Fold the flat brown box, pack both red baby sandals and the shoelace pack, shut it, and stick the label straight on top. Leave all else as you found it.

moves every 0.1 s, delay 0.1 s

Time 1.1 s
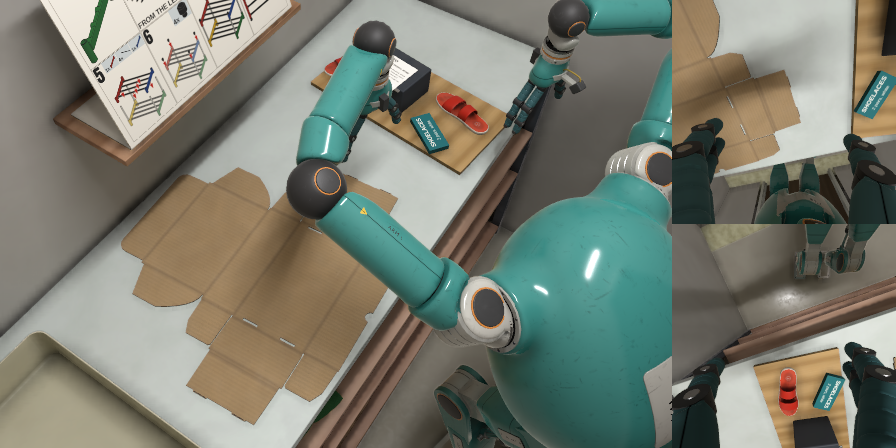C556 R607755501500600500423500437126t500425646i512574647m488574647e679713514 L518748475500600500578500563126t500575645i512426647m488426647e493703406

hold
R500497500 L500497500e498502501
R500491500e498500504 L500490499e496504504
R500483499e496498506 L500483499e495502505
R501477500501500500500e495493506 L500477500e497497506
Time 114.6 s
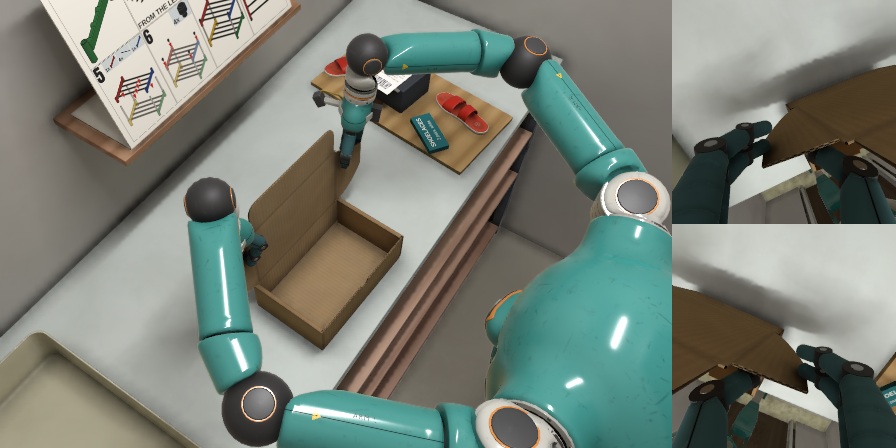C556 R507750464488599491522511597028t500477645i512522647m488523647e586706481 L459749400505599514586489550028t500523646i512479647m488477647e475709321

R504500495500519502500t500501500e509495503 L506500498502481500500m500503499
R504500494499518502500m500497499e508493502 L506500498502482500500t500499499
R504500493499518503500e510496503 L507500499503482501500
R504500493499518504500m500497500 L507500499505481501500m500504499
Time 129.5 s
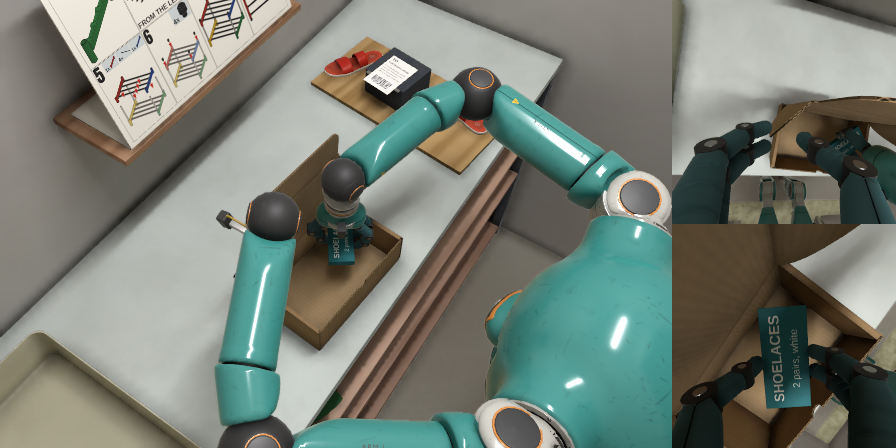C556 R503772428499599517600500502046t500470645i512533647m488534646e562709464 L471737394483594529551483584026t500522645i512479647m488479647e477700305

R500529500
R500533500
R500533501
R500529500
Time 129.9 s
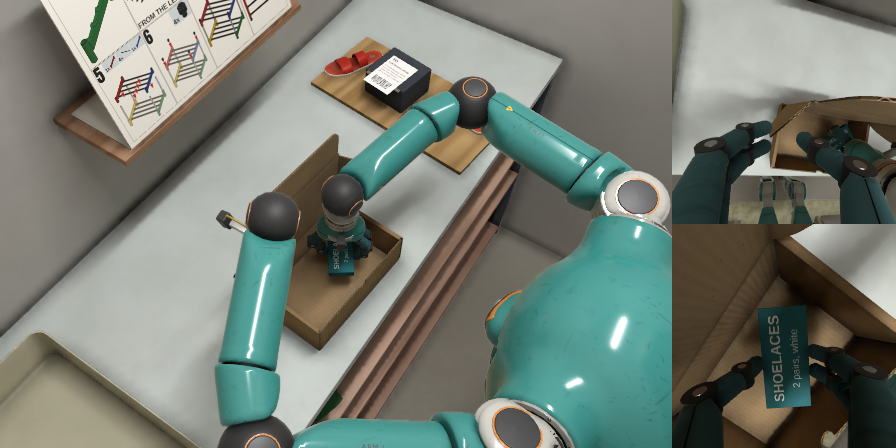C556 R503783428499599517600500502046t500470645i512533647m488534646e561715464 L470737394483594529551483584026t500522645i512479647m488479647e477700305

R500522500e498508498
R500513500
R500507500
hold
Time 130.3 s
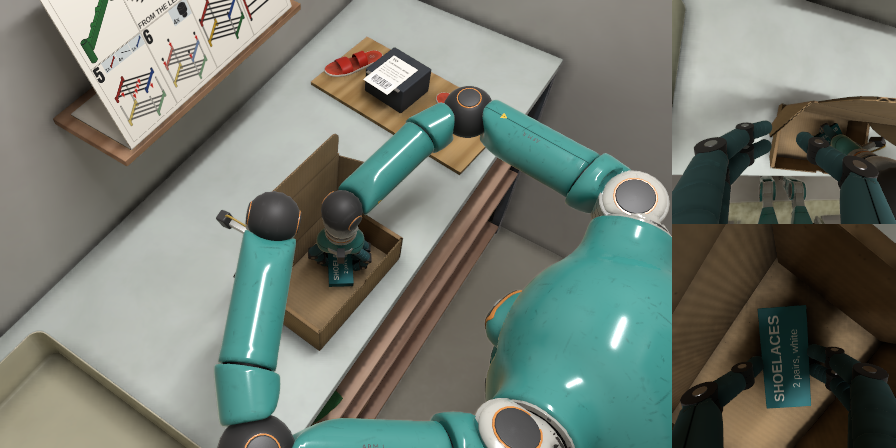C556 R503793428499599517600500502046t500470645i512533647m488534646e561720463 L470737394483594529551483584026t500522645i512479647m488479647e477700305

hold
Rt500506499i500491499m500499500
R500499500t500502500i500497500
Rt500499500i500501500m500501500
Rt500498500i500502500m500502500
R500494501t500497500i500503500m500504500
R500487501t500496500i500504500m500505500
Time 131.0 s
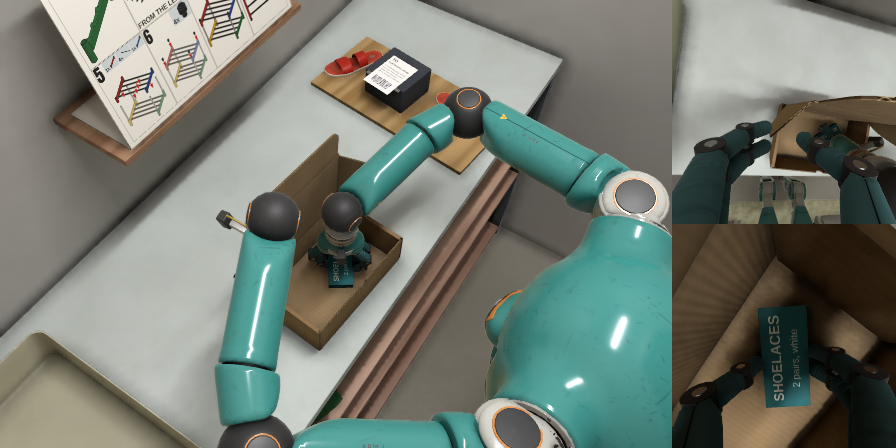C556 R503793428499599517600500502049t500468646i512534647m488535646e560720463 L470737394483594529551483584026t500522645i512479647m488479647e477700305

R500476500t500490500i500507500m500507500
R500468499i500505500m500504500
R500463499
R500465500
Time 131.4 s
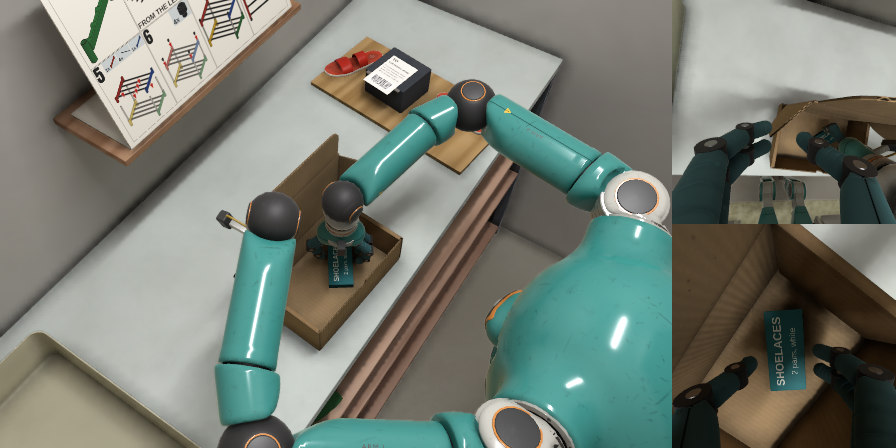C556 R503784428499599517600501502063t500460646i512540647m488541646e561715464 L471737394483594529551483584026t500522645i512479647m488479647e477700305

R500474500
R500484500
R500493500
hold
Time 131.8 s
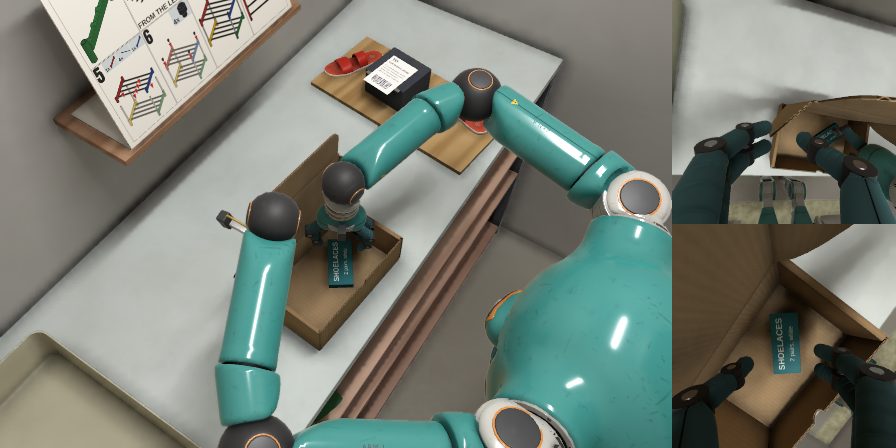C556 R503772428499599517600500502066t500458646i512540647m488541646e562709464 L471737394483594529551483584026t500522645i512479647m488479647e477700305

R500500500
hold
R501500500t500496500i500505500m500504501
R506500504500501500500t500488500i500513500m500512501 L500498497
R514499509499502500500t500486500i500514500m500514500 L499497493
R527497517498504500500 L498494488
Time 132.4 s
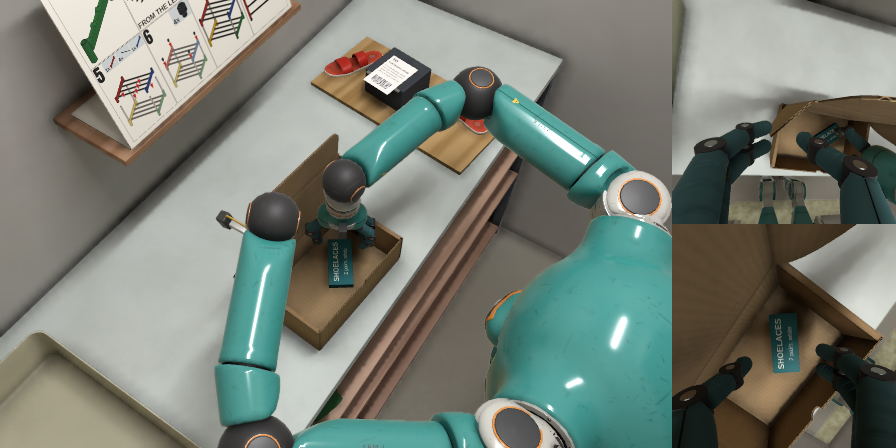C556 R504772429499599517600500501074t500454646i512545647m488545647e563709465 L470736394483594529551483584026t500522645i512479647m488479647e477700304

R539496524498506501500 L497491483
R545496528498507501500m500502500 L496488479
R547496529498507501500 L496488477
R547496529497507501500e553494526 L496488478
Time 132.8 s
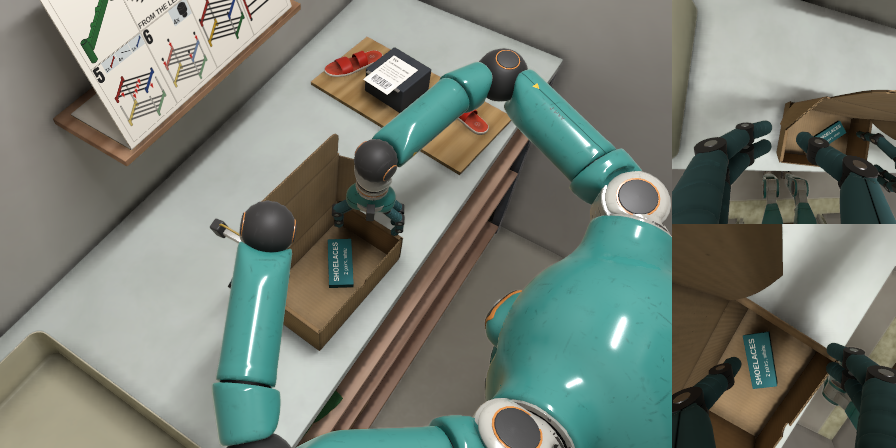C556 R519770438499599515600502493094t500444646i512555647m488555647e577708477 L469733387483594529551483584026t500522645i512479647m488479647e478699298

R547497529497507500500e556492522 L496490481500500500500
R544497531497508500500 L497493486
R541498534497509501500 L498496491
R534500540497510501500 L499498496
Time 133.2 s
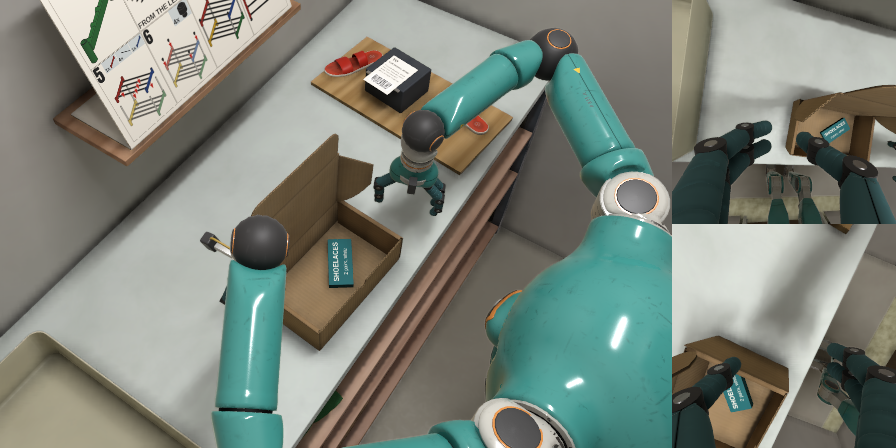C556 R539769451499599510598503482095t500443646i512555647m488556647e602705486 L467728379483594529551483584026t500522645i512479647m488479647e480697291

R528502545496511501500
R523504550496511501500
R520504552496512502500
R519505552496513502500
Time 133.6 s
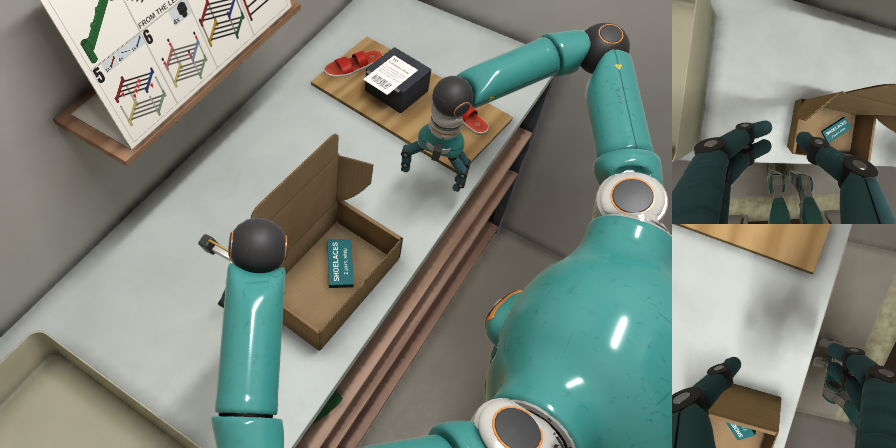C556 R552769470498600505594504467095t500443646i512555647m488556647e625704489 L467728378483594529551483584026t500522645i512479647m488479647e481697290

R519505553496513502500
R519505553496512502500
R519505553496512503500
R520505552496513503500
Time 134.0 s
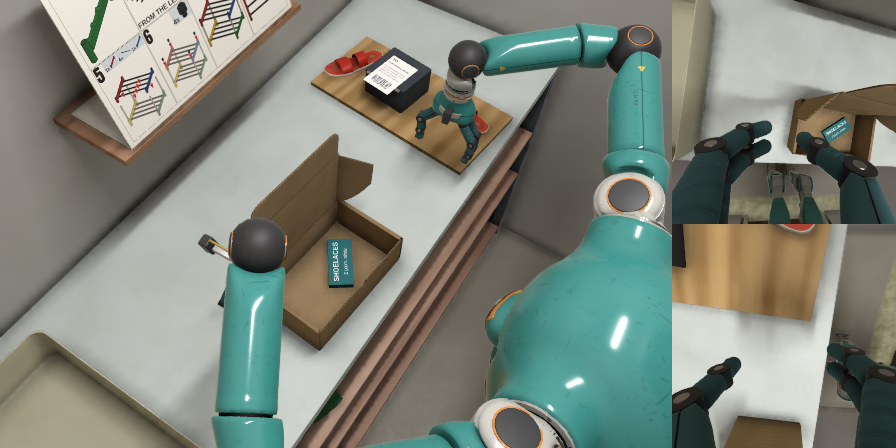C556 R560772493495600499586504449095t500443646i512555647m488556647e637704487 L467728378483594529551483584026t500522645i512479647m488479647e481697290

R520505552496513502500e506499498
R519505552496512502500
R519504552496512502500
R519505550496512502500
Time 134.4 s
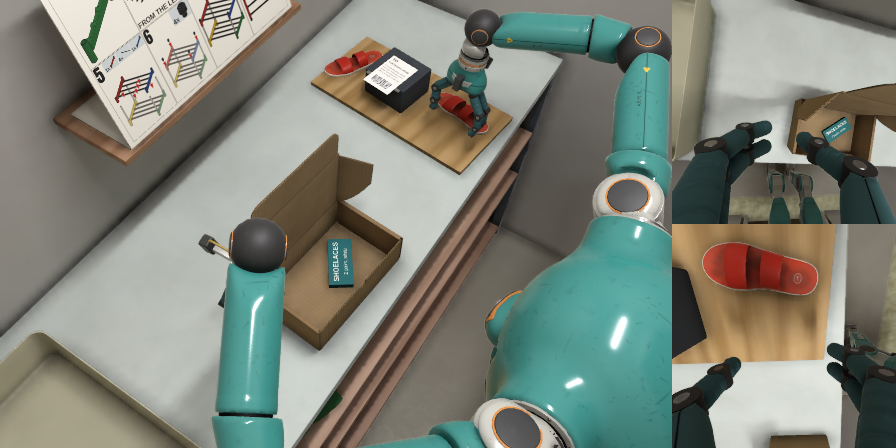C556 R569774515491599493575503434095t500443646i512555647m488556647e640704486 L467728378483594529551483584026t500522645i512479647m488479647e481698290

R517505546497511502500
R513504535498509501500
R509502522499506500500
R504501511
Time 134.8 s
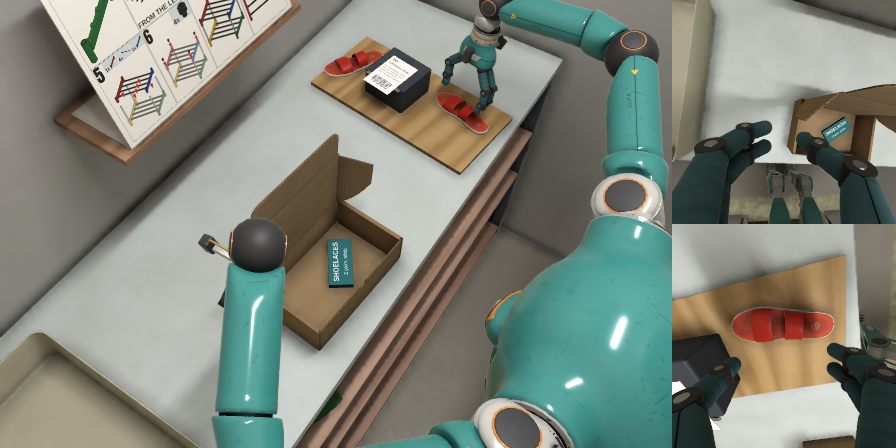C556 R576776534487599489563500422095t500443646i512555647m488556647e636708488 L467728378483594529551483584026t500522645i512479647m488479647e481697290

hold
R500500500
hold
R500500500
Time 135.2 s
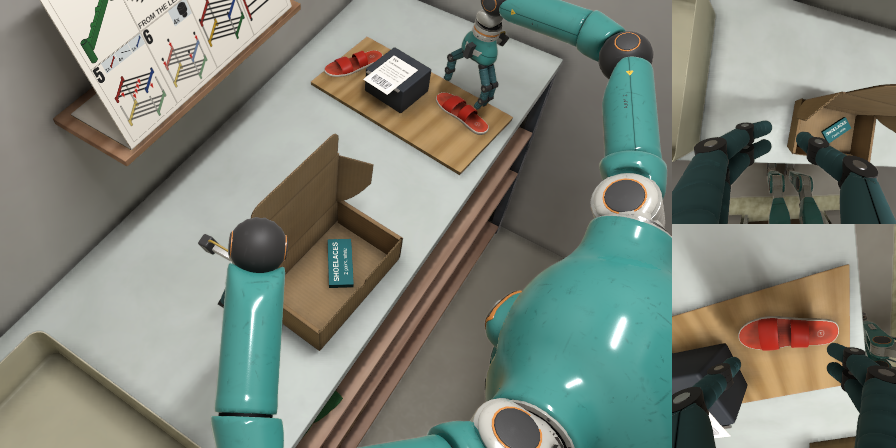C556 R577776537487599489561500421095t500443646i512555647m488556647e635709488 L467728378483594529551483584026t500522645i512479647m488479647e481697290

R500505500
R501512499500501500500
R502519498500502500500
R502523499
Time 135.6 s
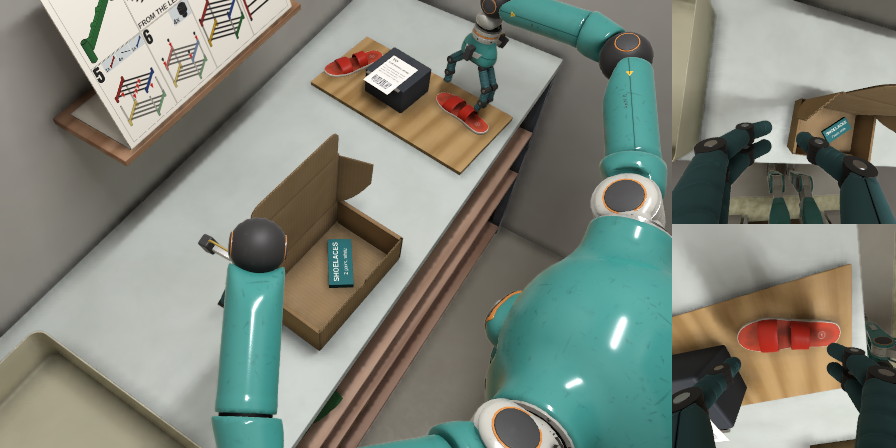C556 R577778537487599490561500421095t500443646i512555647m488556647e635709488 L467728378483594529551483584026t500522645i512479647m488479647e481698290

R501521499500501501500
R500516499
R500512500
R500510500
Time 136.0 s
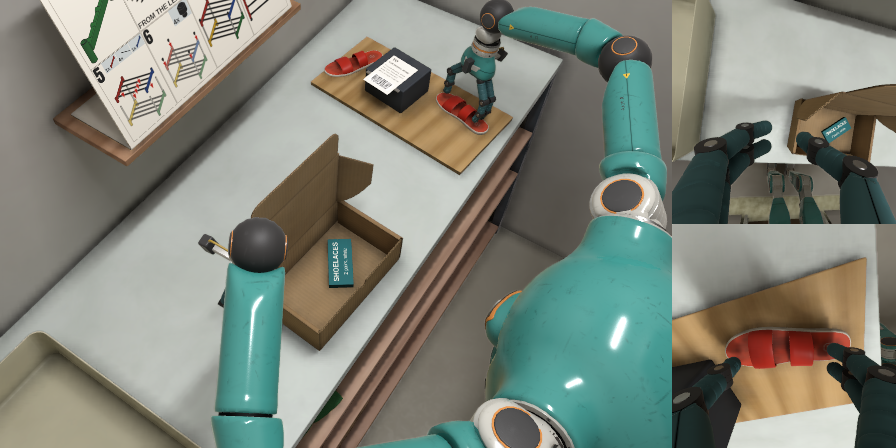C556 R578787536486598490560500420095t500443646i512555647m488556647e635712489 L467728378483594529551483584026t500522645i512479647m488479647e481698290

R500508500
R500505500
hold
R500504500500500500500
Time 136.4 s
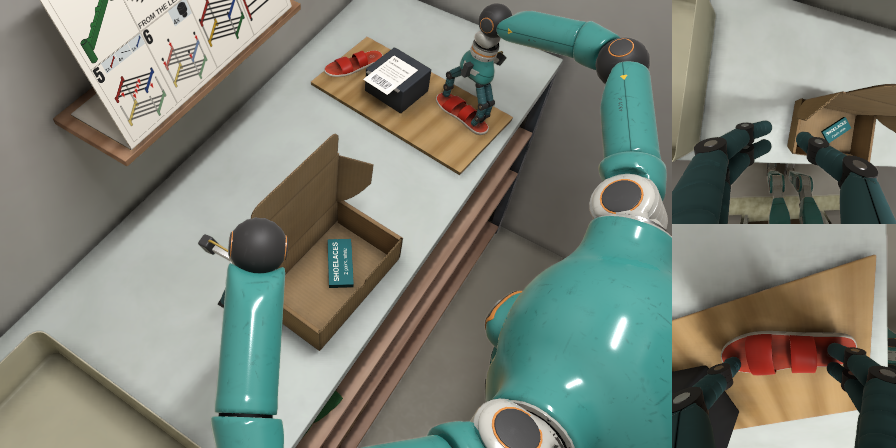C556 R578789536486598490560500420095t500443646i512555646m488556647e635713489 L467728377483594529551483584026t500522645i512479647m488479647e481697290

hold
hold
R501501499t500506500i500494500m500496500
R502499498
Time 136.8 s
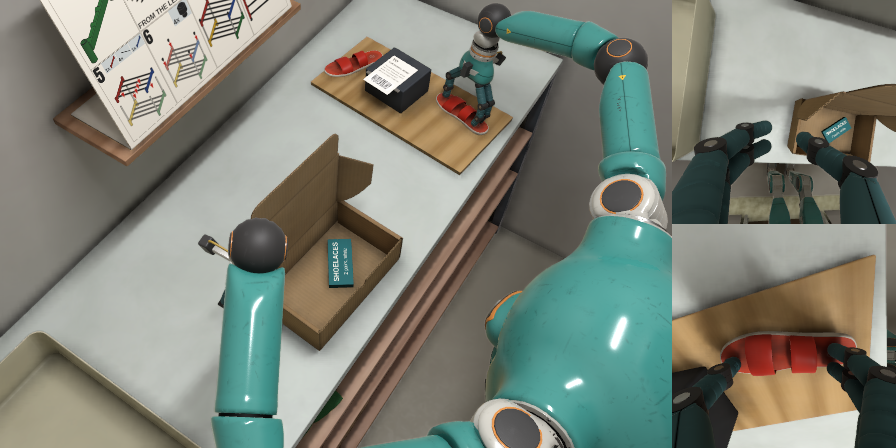C556 R578790536487598489560499420095t500444646i512555646m488556647e634713489 L467728378483594529551483584026t500522645i512479647m488479647e481698290

R502499498m500495500
Ri500494501m500495500
R501500499t500496500i500494501m500495500
R501500499i500494500m500495500
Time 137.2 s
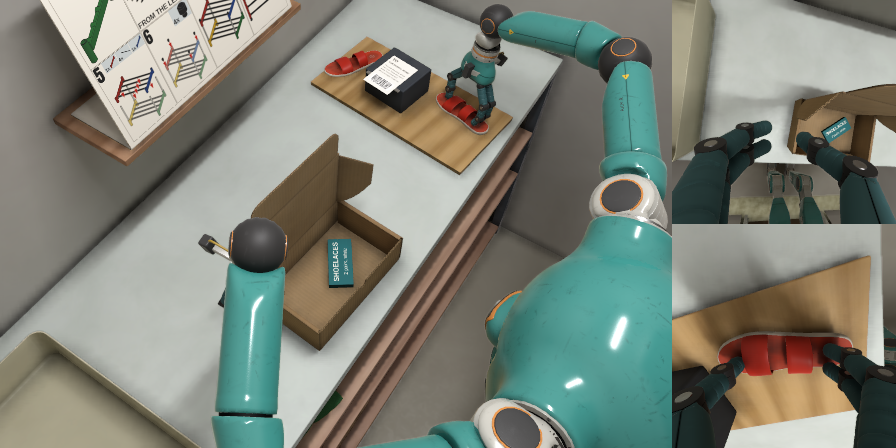C556 R579789536486598490560500420084t500448646i512550646m488550647e636713489 L467728378483594529551483584026t500522645i512479647m488479647e481698290

Rm500495500
Ri500495500m500495500
Ri500495500m500495500
Ri500495500m500495500
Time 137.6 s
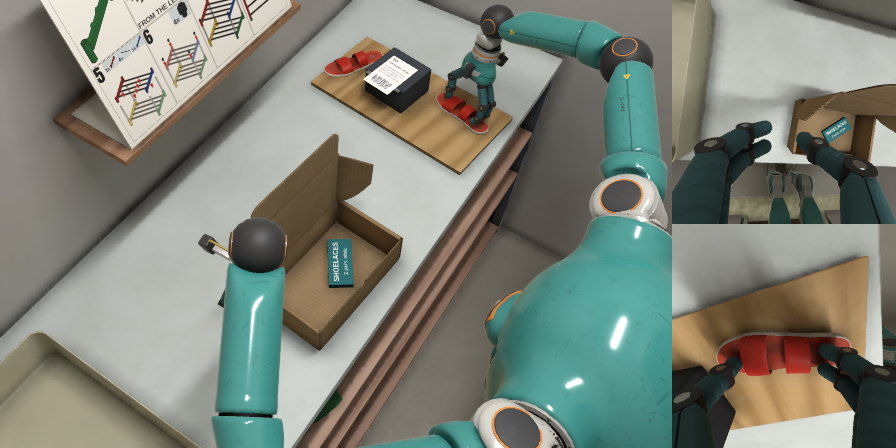C556 R579789535486598490560500420083t500445646i512545646m488544647e636712488 L467728378483594529551483584026t500522645i512479647m488479647e481697290

Ri500495500m500495500
Ri500495500m500495500
Ri500495500m500495500
Ri500495500m500495500
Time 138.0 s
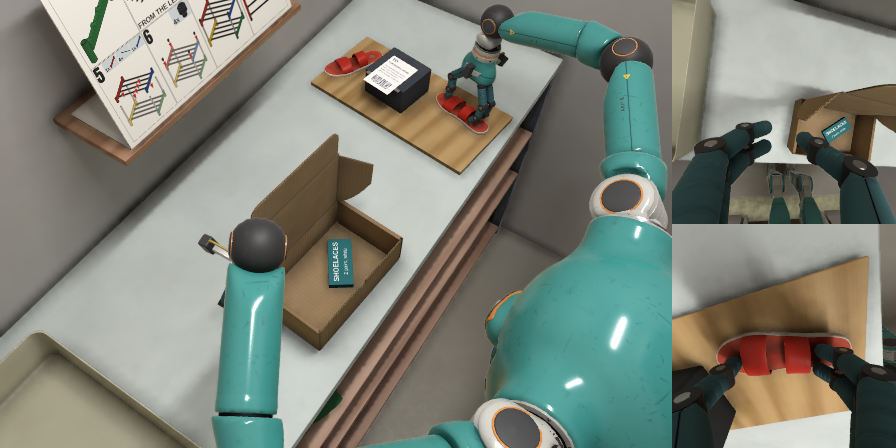C556 R579789535486598490560500420078t500444646i512541646m488539647e636712488 L467728378483594529551483584026t500522645i512479647m488479647e481697290

Ri500495500m500495500
Ri500501500m500495500
Ri500502500m500495500
Rm500495500
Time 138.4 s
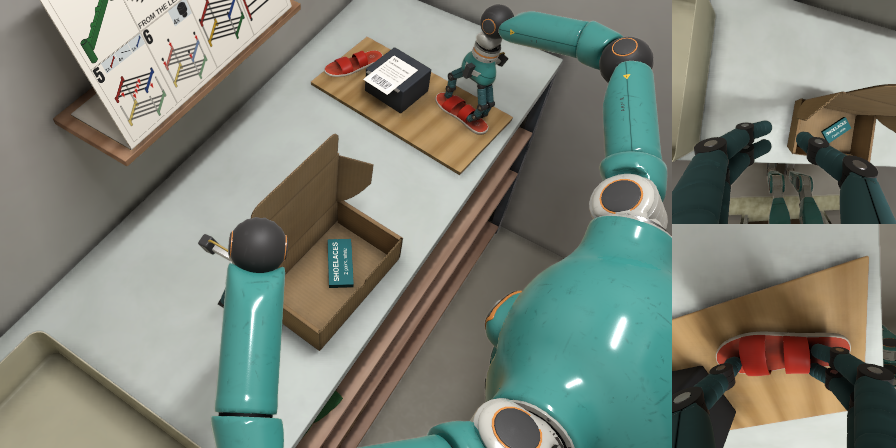C556 R579789535486598490560500420074t500444646i512538646m488534647e636712488 L467728378483594529551483584026t500522645i512479647m488479647e481698290

Rm500495500
Rt500508500i500498500m500498499
R500499500t500512500i500495500m500497499
R500495500t500515500i500492500m500494499
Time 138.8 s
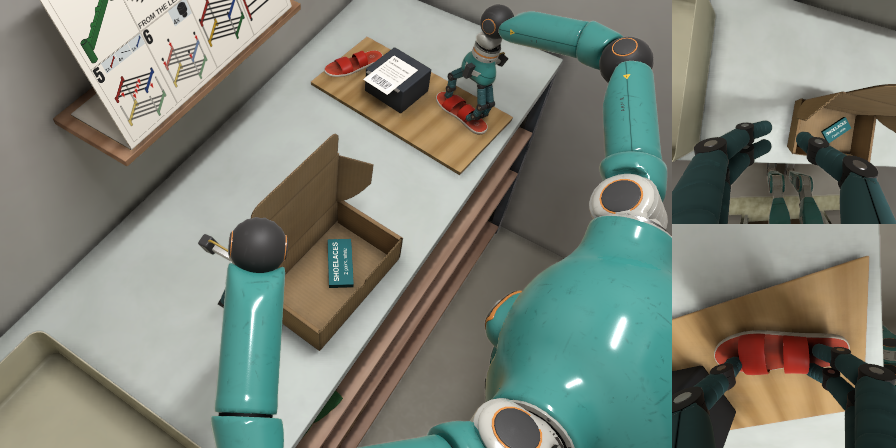C556 R579789535486598490560500420072t500446646i512538646m488531647e636712488 L467728378483594529551483584026t500522645i512479647m488479647e481698290

R500487500t500511500m500491499
R500475499t500509500i500494500m500487498
R500463499t500509499i500495499m500486497
R500454499m500486497e503485497
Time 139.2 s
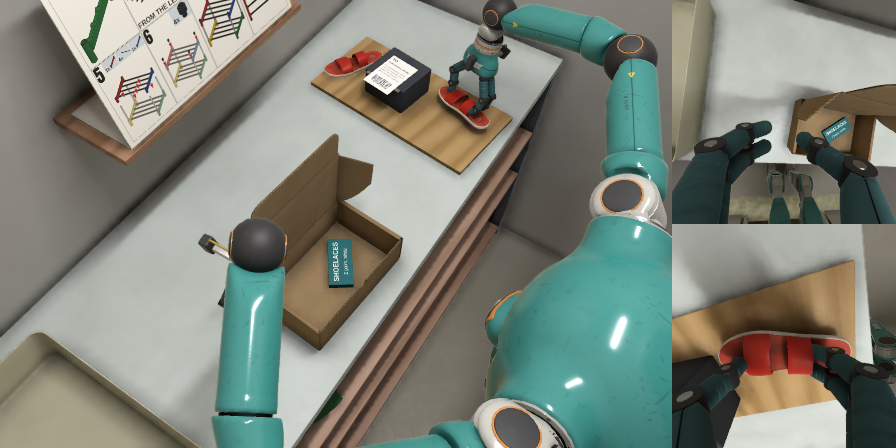C556 R579781535486598490560500420065t500451646i512533647m488533647e637710488 L467728378483594529551483584026t500522645i512479647m488479647e481698290

R498454494e503484497
R491465482500501500500
R485479470500503499500
R479490459499503500500
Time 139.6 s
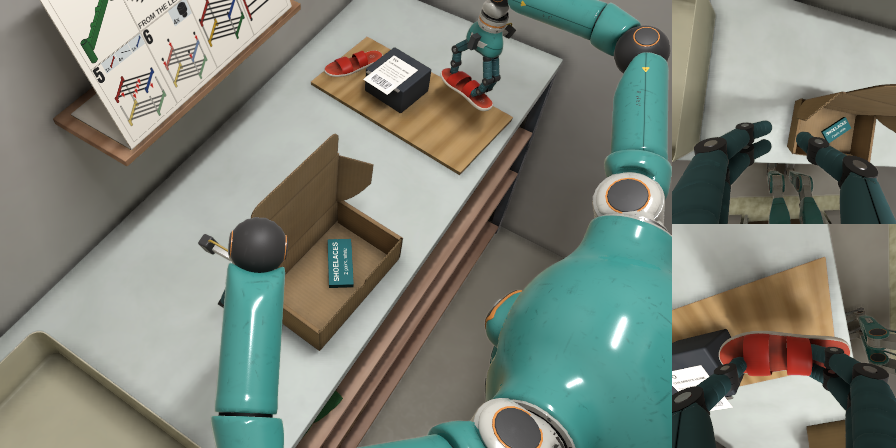C556 R576764530486599490558501419063t500451645i512531646m488531646e640704486 L467728378483594529551483584026t500522645i512479647m488479647e481697290

R476497453499504500500
R474500451499504500500
R474500450499504500500
R475500450499504500500
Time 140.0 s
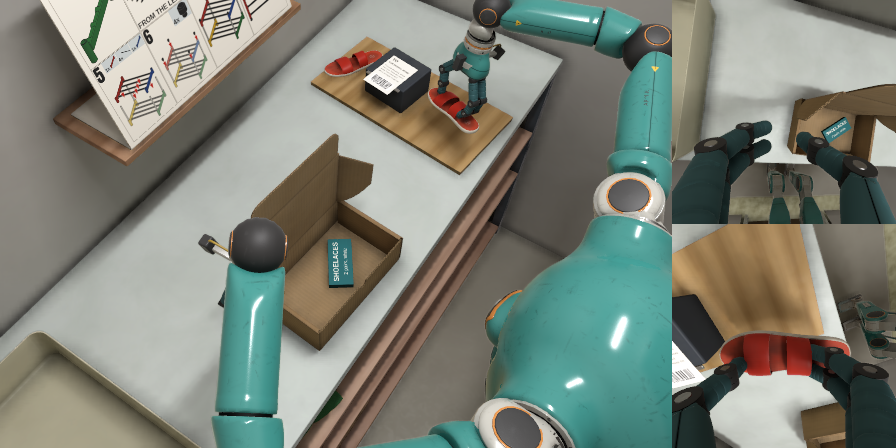C556 R566763510486599491554500416063t500451645i512531646m488531646e643702485 L467728378483594529551483584026t500522645i512479647m488479647e481697290

R475500451499504500500
R475500451499504500500e486498503
R474500451499504500500
R474500451500504500500
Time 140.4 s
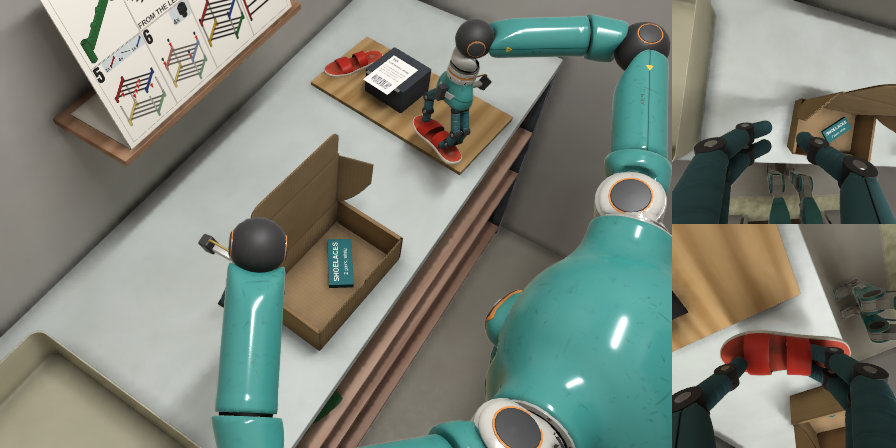C556 R555763488485599492548500412063t500451645i512531646m488531646e639702486 L467728378483594529551483584026t500522645i512479647m488479647e481697290

R475501451500504500500
R475500451499504500500
R475499451499504500500
R475500451499504500500e463500501
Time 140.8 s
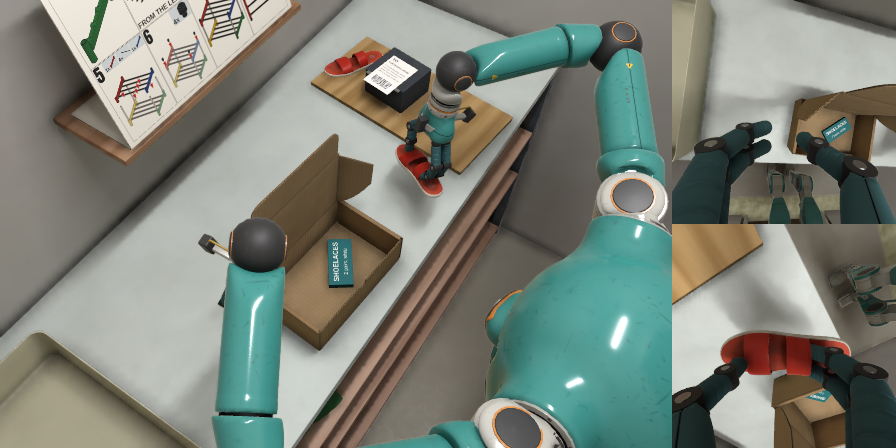C556 R544763467485599493543500410063t500451645i512531646m488531646e627703488 L467728378483594529551483584026t500522645i512479647m488479647e481697290

R475500451500504500500e457498498
R475500451500504500500e455499496
R472500453499504500500e452499492
R468500457499504500500
